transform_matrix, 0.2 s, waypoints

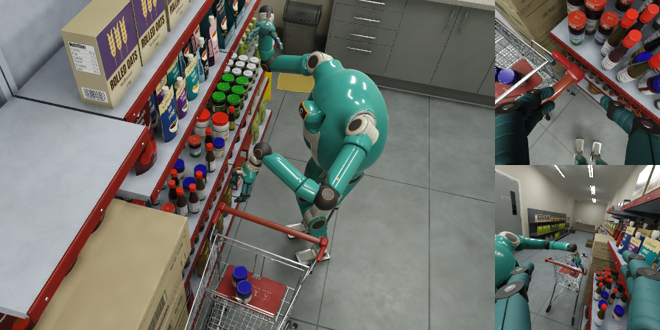R 300 -242 1329, 31 95 -7, 94 -29 20, 126, tips 0 -75 146, 12 74 147, -12 74 147. L 542 244 960, 47 6 -88, 14 -99 1, 68, tips 0 43 145, 12 -42 147, -12 -42 147. Base. Camera 832 1385 2412, -19 -65 -74, -97 25 3
right matrix: -0.169 0.936 0.309 0.300 0.124 -0.291 0.949 -0.242 0.978 0.199 -0.067 1.329; gripper: 0.126; thumb: 0.000 -0.075 0.146; index: 0.012 0.074 0.147; middle: -0.012 0.074 0.147
left matrix: 0.873 0.135 0.468 0.542 0.124 -0.991 0.055 0.244 0.471 0.010 -0.882 0.960; gripper: 0.068; thumb: 0.000 0.043 0.145; index: 0.012 -0.042 0.147; middle: -0.012 -0.042 0.147
base: 0.000 0.000 0.000

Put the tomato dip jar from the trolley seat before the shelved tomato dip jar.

right matrix: -0.169 0.936 0.309 0.300 0.124 -0.291 0.949 -0.242 0.978 0.199 -0.067 1.330
left matrix: 0.845 0.297 0.445 0.549 0.267 -0.955 0.129 0.285 0.463 0.009 -0.886 0.960; index: 0.012 -0.043 0.147; middle: -0.012 -0.043 0.147
